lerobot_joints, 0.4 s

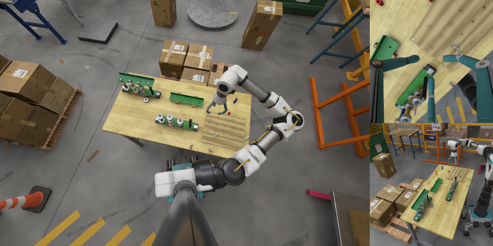R joints 90 65 -74 114 -85 104 62, 417 -265 236, 0 0 -100, -97 22 0, 58, tips 0 -36 199, 31 18 199, -30 18 199. Torso joints 407. Base. Camera 43 -20 1046, 36 -4 -93, -13 -99 -1
{"j1.pos": 89.8, "j2.pos": 65.5, "j3.pos": -74.0, "j4.pos": 113.6, "j5.pos": -84.5, "j6.pos": 103.9, "j7.pos": 61.6, "grip.pos": 33, "thumb_x.pos": 0.0, "thumb_y.pos": -36.1, "thumb_z.pos": 199.0, "index_x.pos": 30.8, "index_y.pos": 18.0, "index_z.pos": 199.3, "middle_x.pos": -30.5, "middle_y.pos": 17.5, "middle_z.pos": 199.4, "t1.pos": 406.9, "forward.pos": 0.0, "left.pos": 0.0, "turn_left.pos": 0.0}

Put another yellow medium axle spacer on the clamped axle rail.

{"j1.pos": 90.0, "j2.pos": 64.6, "j3.pos": -74.1, "j4.pos": 113.7, "j5.pos": -84.5, "j6.pos": 104.2, "j7.pos": 62.5, "grip.pos": 34, "thumb_x.pos": 0.0, "thumb_y.pos": -35.4, "thumb_z.pos": 199.0, "index_x.pos": 31.1, "index_y.pos": 18.3, "index_z.pos": 199.3, "middle_x.pos": -30.8, "middle_y.pos": 17.6, "middle_z.pos": 199.5, "t1.pos": 406.9, "forward.pos": -4.2, "left.pos": -60.6, "turn_left.pos": -0.1}
